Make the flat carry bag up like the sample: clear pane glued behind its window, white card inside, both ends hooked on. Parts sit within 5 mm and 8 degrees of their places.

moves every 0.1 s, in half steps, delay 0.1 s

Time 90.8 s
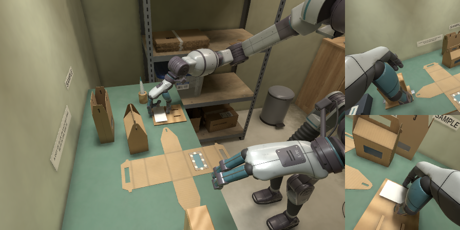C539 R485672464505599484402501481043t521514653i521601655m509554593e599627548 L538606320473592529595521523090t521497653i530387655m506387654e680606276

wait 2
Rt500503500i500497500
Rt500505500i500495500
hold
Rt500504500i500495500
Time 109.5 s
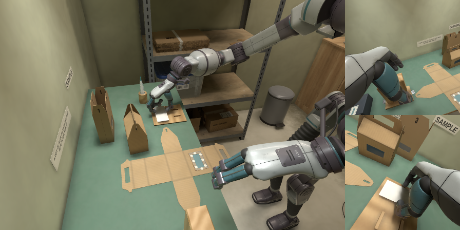C539 R486671465501599486402498478029t523523640i524593640m508554591e601627550 L538606320473592529595521523090t521497653i530387655m506387654e680606276

Rt500498499i500502500m500500501
R502504500
R502506500500498498500
R502508500
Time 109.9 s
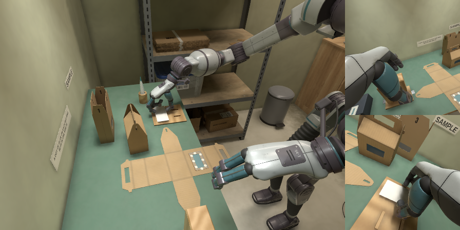C539 R487672465501599486402498478031t523522639i524594640m508554592e601627550 L538606320473592529595521523090t521497653i530387655m506387654e680606276

R500506500500500498500
R500506500
R498504500
R500504500
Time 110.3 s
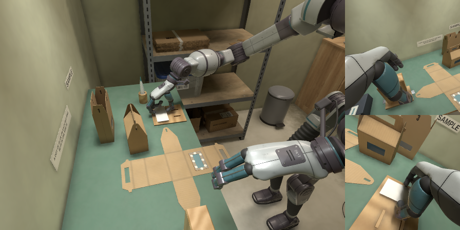C539 R487673465503599486403499477033t523521638i524595640m508554593e601627549 L538606320473592529595521523090t521497653i530387655m506387654e680606276

R500506500
R500506500
R500506500
R500506500
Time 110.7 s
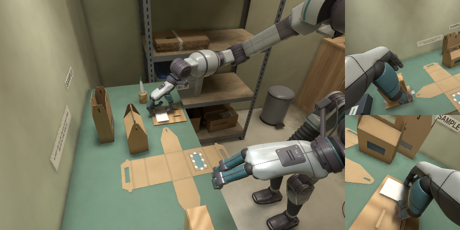C539 R487674465503599486403499477033t523521638i524595640m508554593e601628549 L538606320473592529595521523090t521497653i530387655m506387654e680606276

R500506500
hold
R500500500
Rt501500499
hold
Ri500499499
hold
